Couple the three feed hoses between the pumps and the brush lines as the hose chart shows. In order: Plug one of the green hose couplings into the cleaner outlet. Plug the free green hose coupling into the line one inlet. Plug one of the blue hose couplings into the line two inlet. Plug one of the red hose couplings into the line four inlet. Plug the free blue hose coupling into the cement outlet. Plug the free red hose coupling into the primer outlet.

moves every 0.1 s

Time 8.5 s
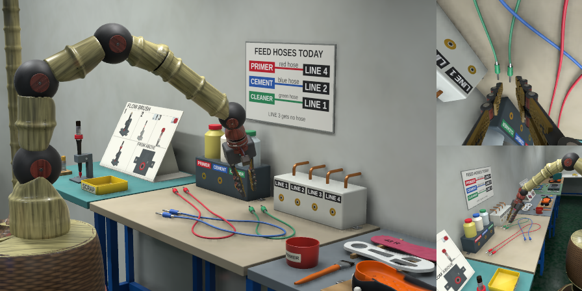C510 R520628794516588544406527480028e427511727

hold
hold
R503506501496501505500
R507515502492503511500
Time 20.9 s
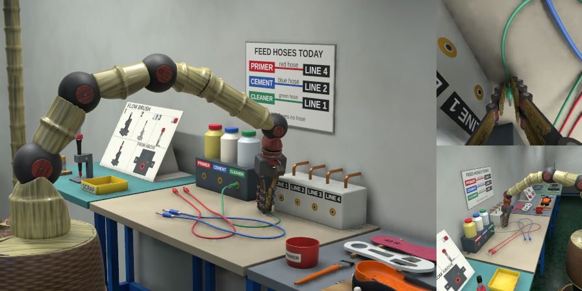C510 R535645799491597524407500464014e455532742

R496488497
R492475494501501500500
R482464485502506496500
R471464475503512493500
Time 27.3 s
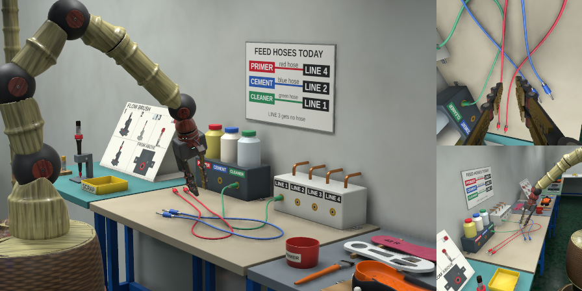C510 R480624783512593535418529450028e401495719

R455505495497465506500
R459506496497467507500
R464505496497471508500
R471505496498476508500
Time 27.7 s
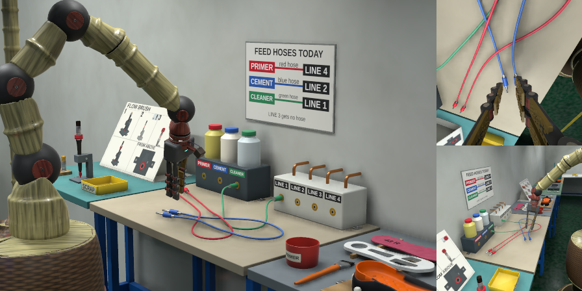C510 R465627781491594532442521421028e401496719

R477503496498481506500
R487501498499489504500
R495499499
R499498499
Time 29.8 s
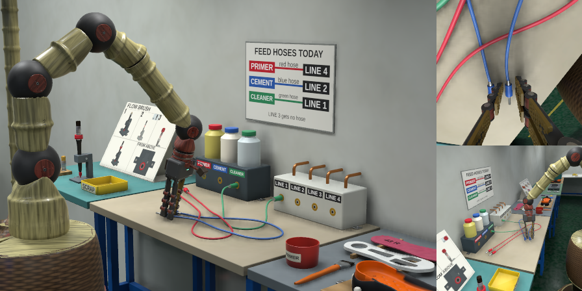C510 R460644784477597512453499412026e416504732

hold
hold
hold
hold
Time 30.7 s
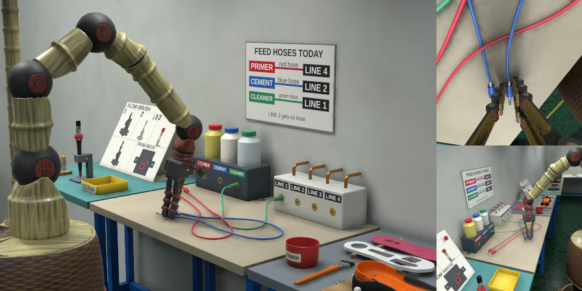C510 R460644784477597512453500412014e415503732

R508462496503508495500
R516459493506516491500
R527465491509524487500
R534474491509529485500
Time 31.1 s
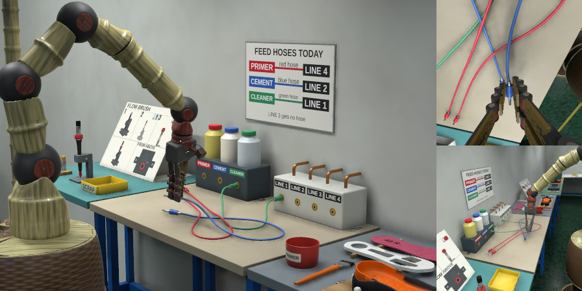C510 R467629782492597523436513424014e403496722

R539480490509531485500
R541481490509533485500
R544483490509534488500
R547485489509535491500
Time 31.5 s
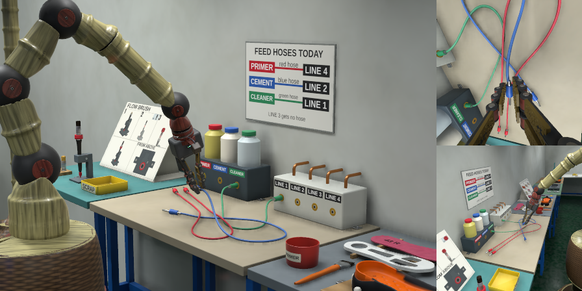C510 R484622779524592532414535463014e396494716

R551488489509536495500
R554492490508536500500
R555498490507536505500
R556503490507535509500
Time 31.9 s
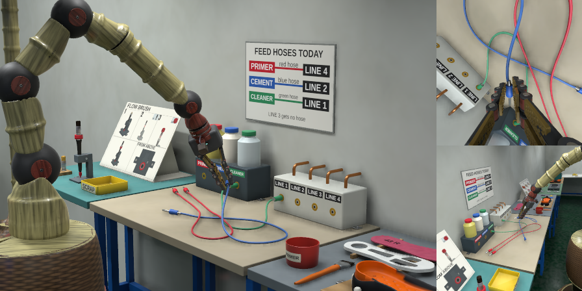C510 R506619775539589525408536514014e405494720

R555507490506534512500
R554509489506533514500
R552512489506532516500
R549515491505530517500
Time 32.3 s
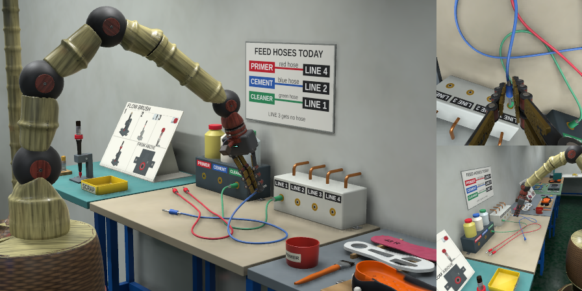C510 R526622772531594517417518553014e427501726

R541518496504523514500
R532520500503516510500
R522518504502509505500
R514515506
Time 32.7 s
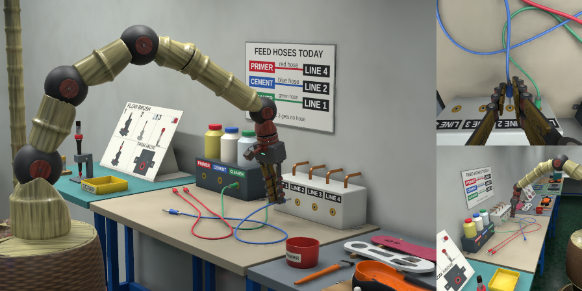C510 R544631772516598513436500577014e445513730

R506509505
hold
hold
hold
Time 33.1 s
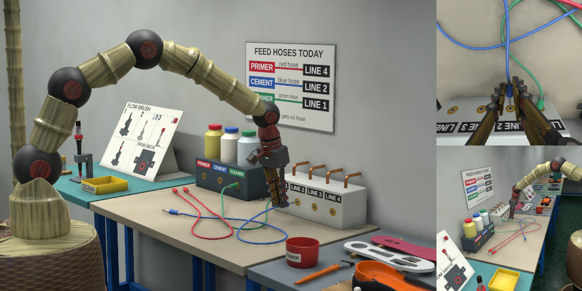C510 R546634773517598514437500577014e447515731

hold
hold
R499499499
R499500499
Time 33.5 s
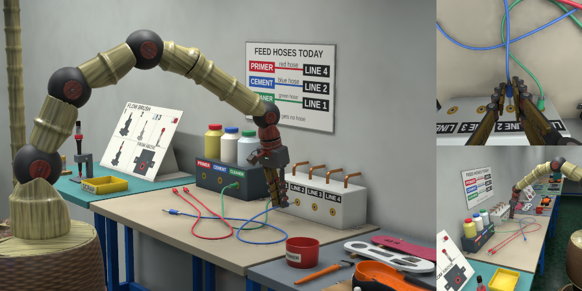C510 R546634773517598514437500577014e447515731

hold
hold
hold
R502497502
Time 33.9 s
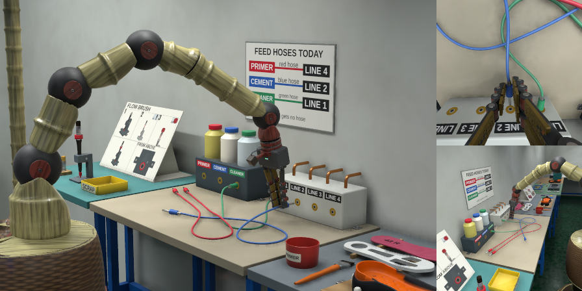C510 R546634773517598514437500577014e448515731

R506497505500501500500
R508497506
R508498506
R508497506
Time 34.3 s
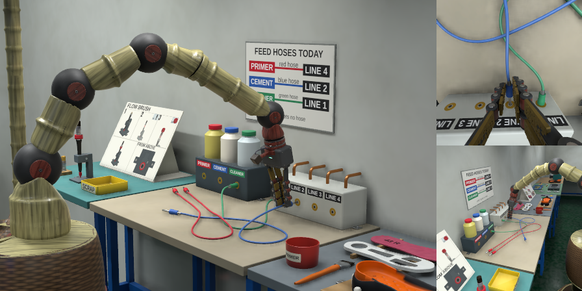C510 R549634776516598513437500578014e450517733

R508497506
R510498507
R511498508
R513498509
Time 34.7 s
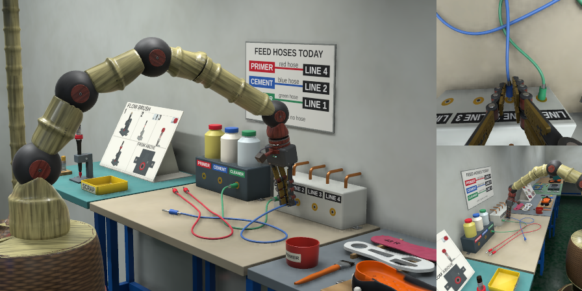C510 R552634779515598513437500578014e453520735

R513498509
R511498508
hold
R501498500
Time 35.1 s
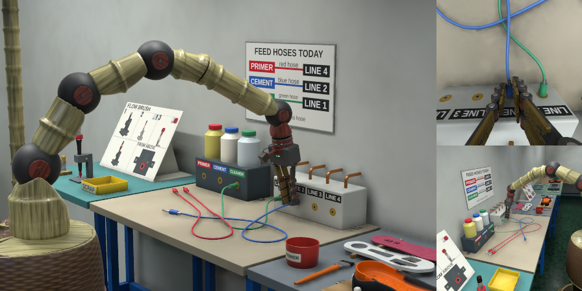C510 R554634780515598512437500578014e455523736

R498498498
R497498497
hold
hold
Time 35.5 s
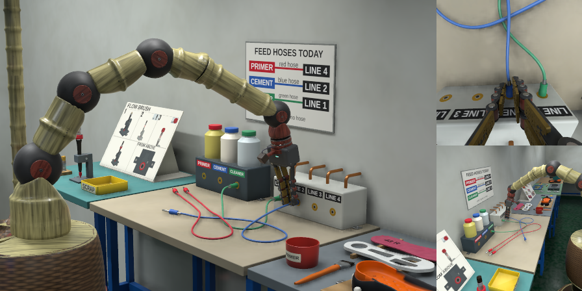C510 R554634780517598513437500578014e453521735

hold
R498498498500500500514
hold
hold
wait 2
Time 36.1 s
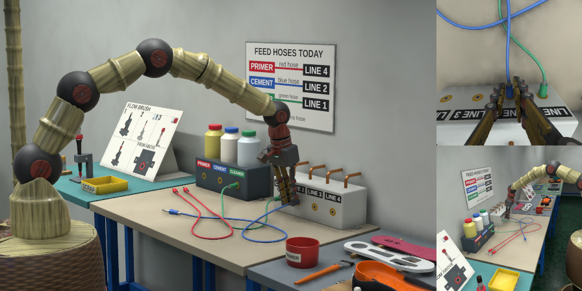C510 R554634780517598513437500578021e453521735

hold
R498496499
R493488495
R485478492500499499500
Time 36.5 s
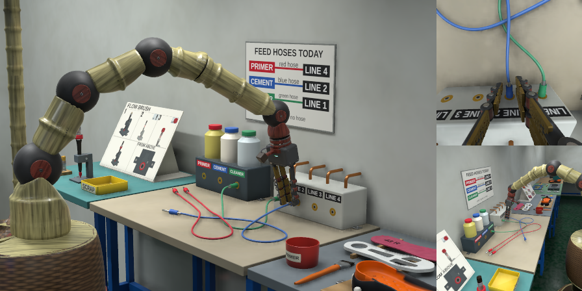C510 R553633779517598513437500578028e452520735

R473472500501495496500
R461473513501490494500
R455481529500485491500
R455490539500482490500
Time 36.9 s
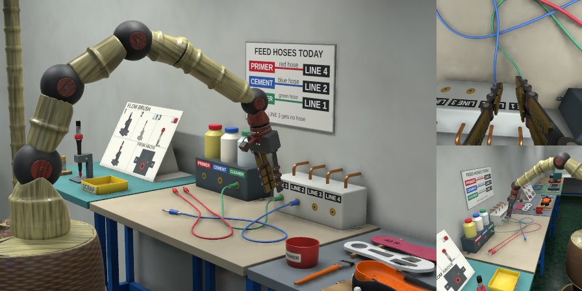C510 R539623784524596517428506569028e437508733

R456497544500481490500
R457497544501481491500
R456497544501480492500
R455498544501480493500
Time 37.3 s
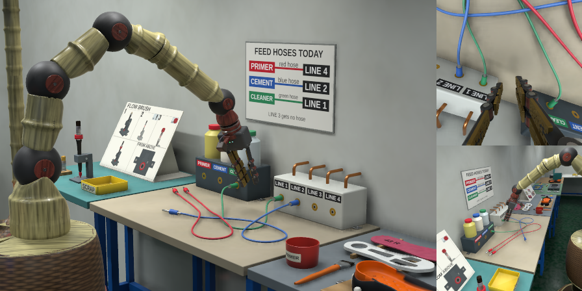C510 R520622803531592525413517547028e424503736

R455499545502481494500
R455500545502481495500
R456501545502481497500
R455502545501480498500
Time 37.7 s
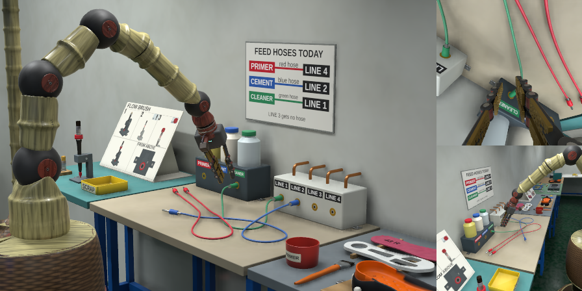C510 R501623821530589535405523522028e416501740

R456502546501480498500
R456503546501481499500
R456505545501481500500
R457505545501481501500
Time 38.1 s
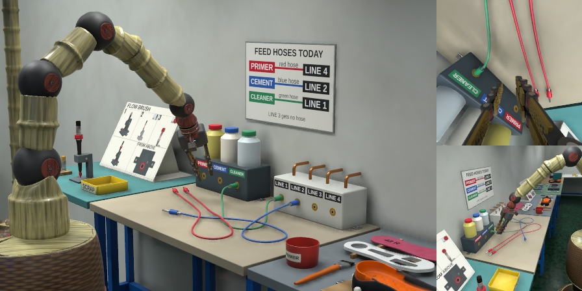C510 R483626840522588542404526496028e412503746

R461504542501482502500
R465504537501484503500
R470504531501487503500
R476503524501490502500
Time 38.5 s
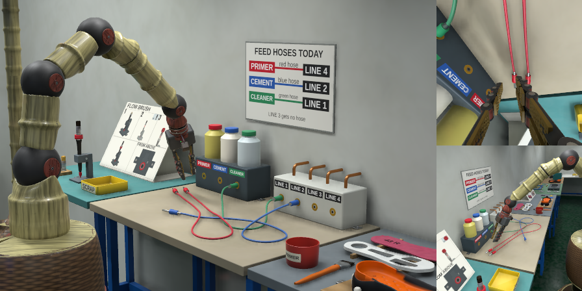C510 R468628856510588546406524474028e411507753

R486501514501494501500
R495498504501497501500
hold
hold
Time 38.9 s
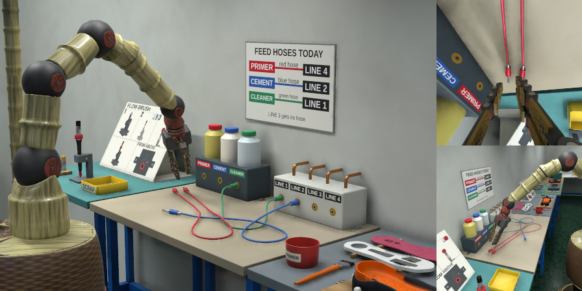C510 R464629860506588547408523469028e411509755

hold
hold
R502506502495501504500
R506514503489502507500
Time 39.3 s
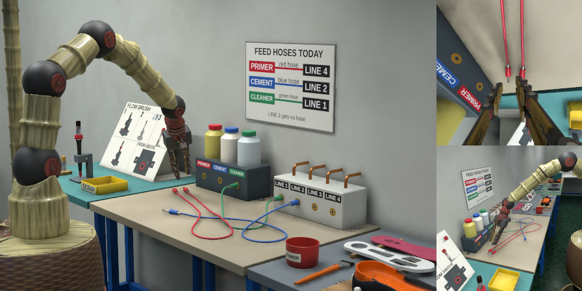C510 R465629860504589545407520469028e412509756

R510522505485503510500
R510524505485504511500
R507521502489503508500
R503517500495502504500
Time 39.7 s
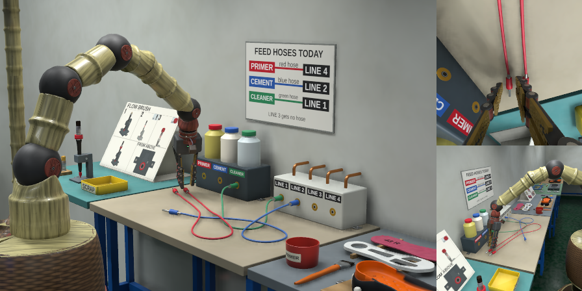C510 R469640863493596526404501471028e422519769

R499513498
R499511498500500499472
R499507499
R499502500500500500500
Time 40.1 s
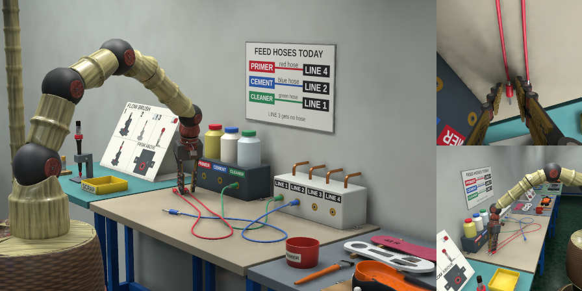C510 R469644862493597524404500471028e423522771

hold
hold
hold
hold
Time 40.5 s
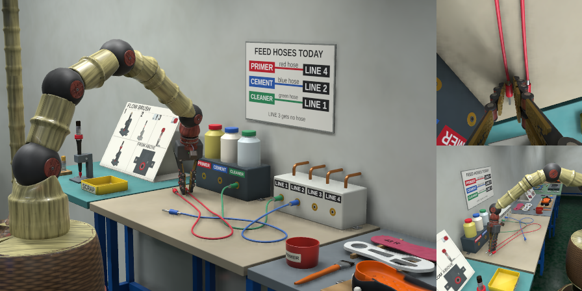C510 R469645862492597524404499471017e423523771

hold
hold
hold
hold
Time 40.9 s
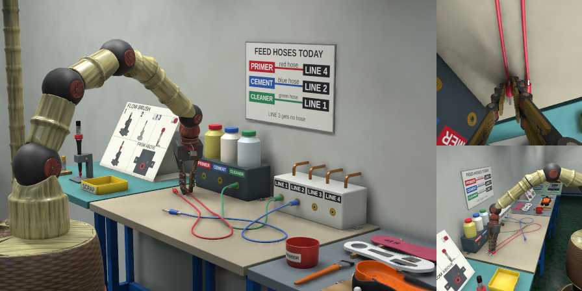C510 R469645862492597524404500471014e423523771

hold
R500488498
R501475496
R506462487502503497500
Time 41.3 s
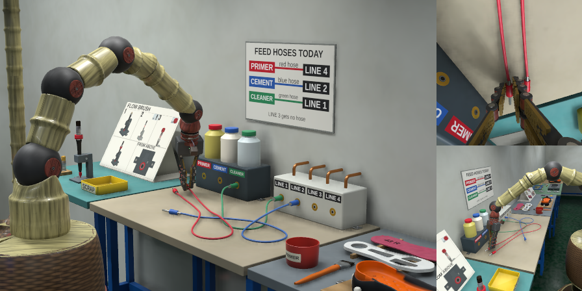C510 R469639862493597525404500472014e422520770

R512460474503507494500
R520467459504510490500
R526477450504512489500
R529484446505513489500
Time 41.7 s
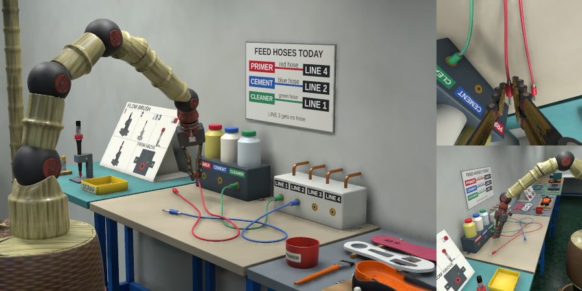C510 R479627845510594531402515487014e416508755

R531485446504514489500
R532486446504515490500
R532487447503515491500
R533489446502514492500
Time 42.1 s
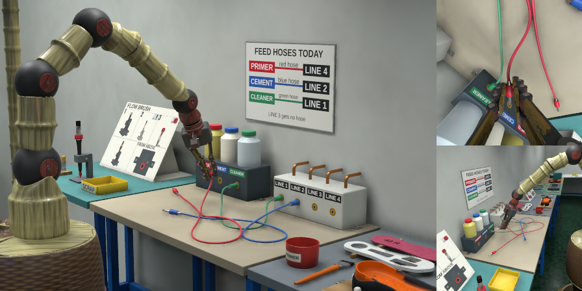C510 R492622823529590533404528508014e411501740

R534489447502514494500
R536491447502514495500
R537493447502514497500
R538495448501514499500
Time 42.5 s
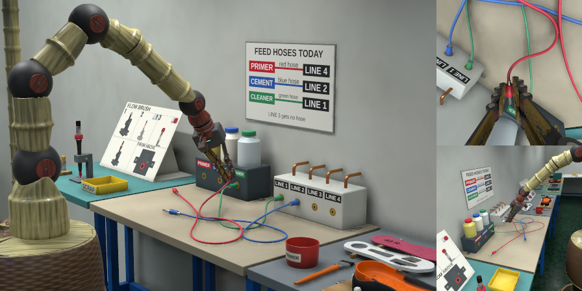C510 R506619804539587531409532525014e411498731

R539496448501515500500
R540498449501515502500
R541500450501514503500
R542502451500514505500
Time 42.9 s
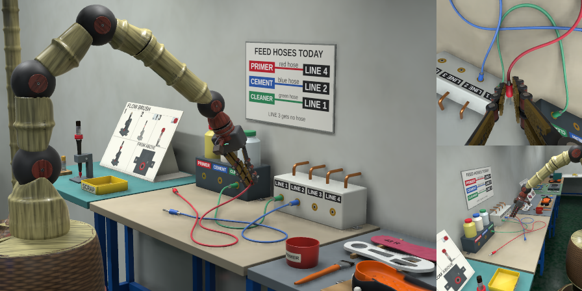C510 R525619782542588524416528546014e417499726

R542504451500514507500
R542505452501514508500
R543506453501514509500
R543506454501513510500
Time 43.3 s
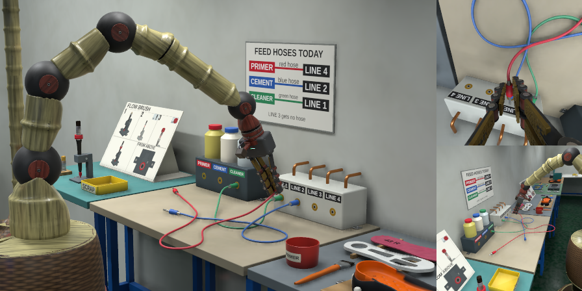C510 R543622763534593517423517562014e430503723

R543508454501513511500
R542509456502513511500
R541510459502512511500
R535513470501510509500
